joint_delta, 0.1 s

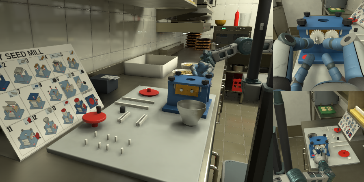R joints 14 -123 82 40 -69 -6 104, -263 402 954, -99 3 -11, 10 71 -70, 32, tips 0 -27 156, 26 0 156, 0 24 156, -25 0 156. Torso joints 570. Base. Camera -1276 305 1199, 88 36 -30, 38 -93 1

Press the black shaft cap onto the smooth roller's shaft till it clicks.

R514480417536561621541495t500500500i498500500m500498500r501500500 B500500500
